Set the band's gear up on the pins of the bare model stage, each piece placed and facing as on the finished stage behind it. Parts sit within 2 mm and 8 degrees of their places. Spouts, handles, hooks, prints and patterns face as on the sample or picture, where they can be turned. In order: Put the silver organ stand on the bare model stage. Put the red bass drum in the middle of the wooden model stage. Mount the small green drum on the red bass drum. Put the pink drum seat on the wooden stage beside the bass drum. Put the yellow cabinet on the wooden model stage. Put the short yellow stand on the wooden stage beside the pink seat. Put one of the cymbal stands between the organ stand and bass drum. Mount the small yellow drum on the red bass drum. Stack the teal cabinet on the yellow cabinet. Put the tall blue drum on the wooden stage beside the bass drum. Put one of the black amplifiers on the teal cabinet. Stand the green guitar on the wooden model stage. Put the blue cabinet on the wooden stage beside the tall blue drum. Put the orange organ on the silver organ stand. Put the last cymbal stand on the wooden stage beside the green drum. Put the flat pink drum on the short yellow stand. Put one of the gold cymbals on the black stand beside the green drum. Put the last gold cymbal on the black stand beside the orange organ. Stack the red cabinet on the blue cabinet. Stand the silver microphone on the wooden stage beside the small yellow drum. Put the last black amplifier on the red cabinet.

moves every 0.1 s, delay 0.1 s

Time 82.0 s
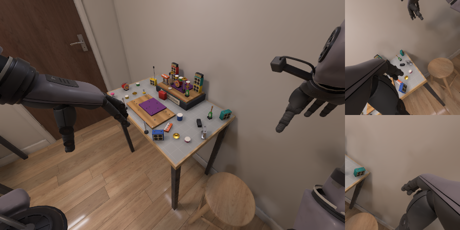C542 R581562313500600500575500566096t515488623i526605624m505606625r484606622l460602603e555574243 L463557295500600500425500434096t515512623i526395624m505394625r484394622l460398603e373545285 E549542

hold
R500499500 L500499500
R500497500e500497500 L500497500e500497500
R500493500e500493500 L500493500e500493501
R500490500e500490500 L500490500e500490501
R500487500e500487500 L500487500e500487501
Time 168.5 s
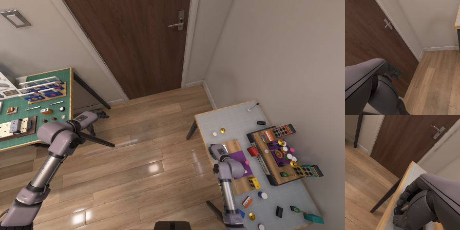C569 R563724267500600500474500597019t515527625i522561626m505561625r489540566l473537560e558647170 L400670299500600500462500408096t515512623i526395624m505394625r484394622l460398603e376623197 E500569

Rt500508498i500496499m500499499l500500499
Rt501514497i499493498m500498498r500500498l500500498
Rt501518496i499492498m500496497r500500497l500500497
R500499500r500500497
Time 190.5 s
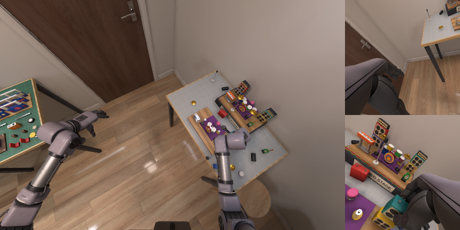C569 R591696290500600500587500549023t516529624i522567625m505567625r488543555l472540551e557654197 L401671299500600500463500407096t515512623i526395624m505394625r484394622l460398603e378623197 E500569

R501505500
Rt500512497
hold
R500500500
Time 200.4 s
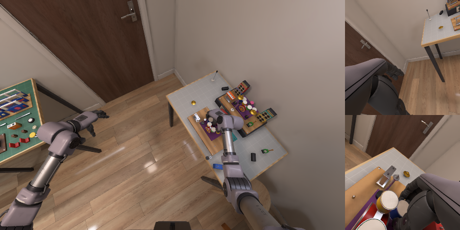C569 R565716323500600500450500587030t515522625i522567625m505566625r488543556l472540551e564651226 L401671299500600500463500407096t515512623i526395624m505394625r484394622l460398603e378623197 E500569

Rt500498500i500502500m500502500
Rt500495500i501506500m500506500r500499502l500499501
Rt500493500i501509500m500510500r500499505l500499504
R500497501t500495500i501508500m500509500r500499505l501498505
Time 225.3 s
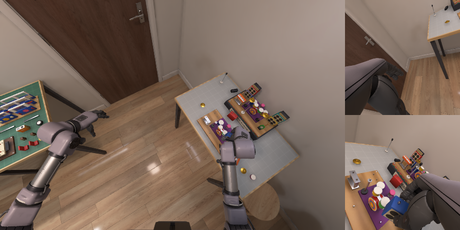C568 R583686292499600500559501580023t514527624i522565626m505566625r488542556l472539551e558650189 L401668302500600500462500408096t515512623i526395624m505394625r484394622l460398603e376621200 E500569

R495502553500515499500
R495502554501515500500
R495502553501515500500
R495506553500515500500
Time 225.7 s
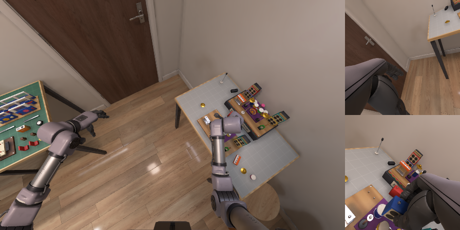C568 R581687314499600500576501565023t514527624i522565626m505566625r488542556l472539551e550651216 L401668302500600500462500408096t515512623i526395624m505394625r484394622l460398603e376621200 E500569

R495509551500514499500
R496516541500511499500
R497522528501508500500
R499534514501505500500
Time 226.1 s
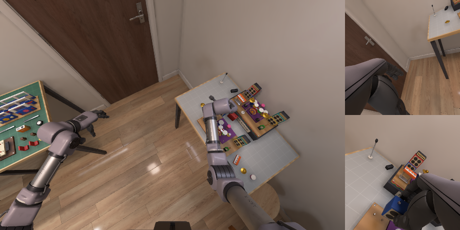C568 R580692334500600499587501550023t514527624i522565626m505566625r488542556l472539551e547645239 L401668302500600500462500408096t515512623i526395624m505394625r484394622l460398603e376621200 E500569

R500541504
R500538499
R500528498
R500515499t503514496i499491497r500501500l500501500
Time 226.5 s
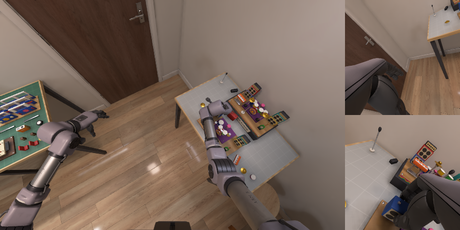C568 R579707336500600500588500547023t514527624i522565626m505566625r488542556l472539551e548642245 L401668302500600500462500408096t515512623i526395624m505394625r484394622l460398603e376621200 E500569

hold
hold
hold
R500501499
R501503500500499500500
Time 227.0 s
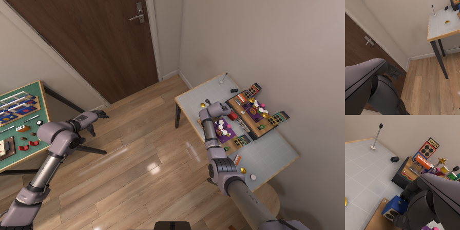C568 R579709336500600500588500547023t515527624i522565626m505566625r488543556l472540551e548642245 L401668302500600500462500408096t515512623i526395624m505394625r484394622l460398603e376621200 E500569

R501505500
R501505500
R500504500
R500503500
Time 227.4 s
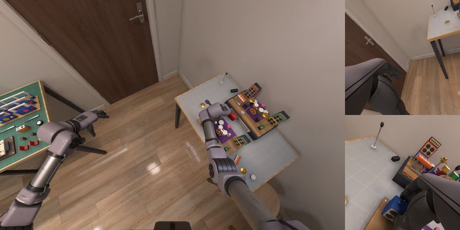C568 R580711336500600500588500548023t515527624i522565626m505566625r488543556l472540551e549642245 L401668302500600500462500408096t515512623i526395624m505394625r484394622l460398603e376621200 E500569

R500503500
hold
hold
R500500500t501512497i499492498m500496499
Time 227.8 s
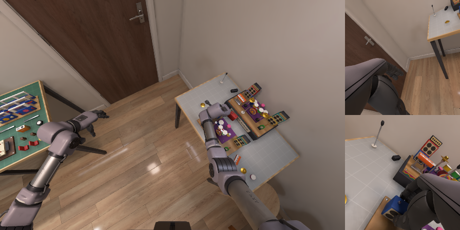C568 R580712336500600500588500548024t515527624i522565626m505566625r488543556l472540551e549642246 L401668302500600500462500408096t515512623i526395624m505394625r484394622l460398603e376621200 E500569

Rt500506499i500496499m500498499
Rt500499500i500501500m500500499
Rm500501500
Ri500501500
Rt500499500i500501500m500501500
Rt500498500i500502500m500502500
R500497500i500501500
R500483500t500496500i500505500m500504500r500499502l500499501
R500468500t500494500i501508500m500507500r500499505l500499504
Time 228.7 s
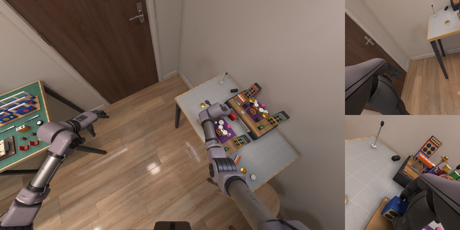C568 R580711336500600500588500548030t515523625i522568626m505569625r488543556l472540551e549642246 L401668302500600500462500408096t515512623i526395624m505394625r484394622l460398603e376621200 E500569

R499462498t500491500i501510500m500510500r500497506l501498505
R499464492500499500500t500490500i501510500m500511500r500498506l500498505
R497471477500496500500t500489500i501510500m500511500r500499505l500499504
R496478461499494500500t500489500i501510500m500511500
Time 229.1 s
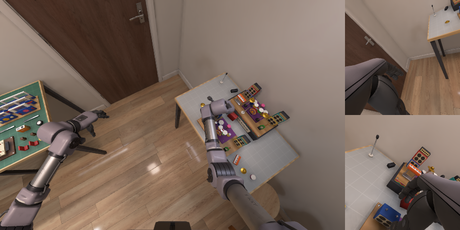C568 R579695334500600501587500549053t515513625i524581626m505581625r489540563l473538557e547644241 L401668302500600500462500408096t515512623i526395624m505394625r484394622l460398603e376621200 E500569

R496488449499493500500t500489500i501510500m500511500r500500502l500500502
R499493446500492500500m500507500
R503497444500491500500m500503500
R506498444499491500500
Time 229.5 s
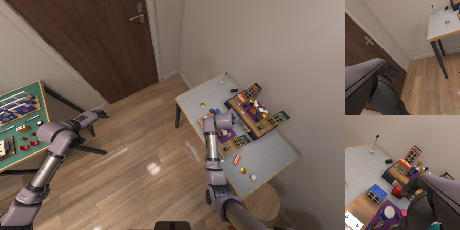C568 R578690313500600501581500559077t515501625i525592626m505593625r489540566l473538559e545650221 L401668302500600500462500408096t515512623i526395624m505394625r484394622l460398603e376621200 E500569

R511498445499491500500
R515499446500491500500
R521499447500491500500
R524498450499491500500
